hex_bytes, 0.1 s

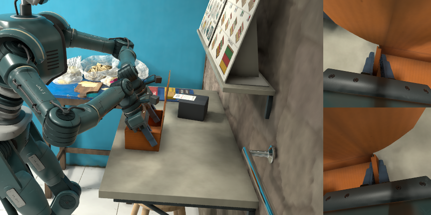R 12 566 1190, 55 84 -3, -4 -1 -100, 9. L 20 565 1401, 55 83 11, -4 16 -99, 17. Base. Camera 603, 2 35 94, 100 -7 0

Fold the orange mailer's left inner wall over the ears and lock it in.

800800800800800800F0B7F780582B800800800E2F800800800
